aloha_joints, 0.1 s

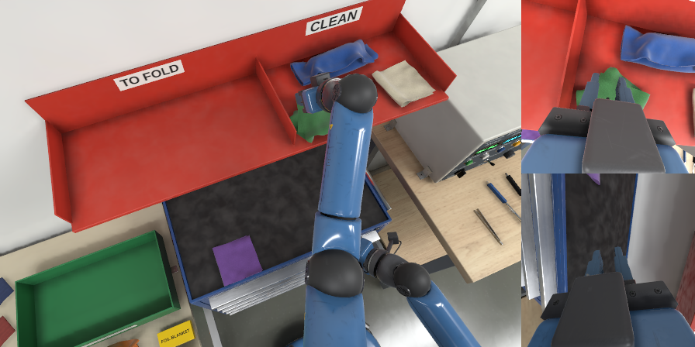R joints -15 -17 126 14 -52 -105, 481 -66 141, 75 39 -53, 47 24 85, 24. L joints -30 64 56 -20 -82 26, 779 -108 386, 67 -1 -74, -1 -100 0, 32. Torso joints 844. Base. Camera 345 178 991, 42 -15 -90, -37 -93 -2
[-0.531, 1.124, 0.969, -0.345, -1.433, 0.455, 0.34, -0.260, -0.298, 2.200, 0.237, -0.915, -1.834, 0.26, 0.844, 0.000, 0.000, 0.000]

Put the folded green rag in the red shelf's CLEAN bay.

[-0.527, 1.127, 0.952, -0.344, -1.419, 0.457, 0.34, -0.261, -0.298, 2.200, 0.237, -0.915, -1.834, 0.26, 0.844, 0.000, 0.000, 0.000]
